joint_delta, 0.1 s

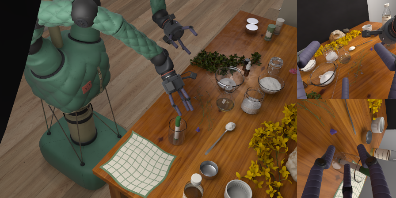R joints -26 38 42 67 82 -48 14, 680 23 97, 72 -25 -64, 67 5 74, 49. L joints 33 13 22 122 117 66 13, 545 255 223, 89 -45 -7, -43 -89 18, 102. Torso joints 147. Camera 1023 -748 1023, -39 57 -72, 82 57 0

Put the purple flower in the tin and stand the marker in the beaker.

R507526573440365498729500
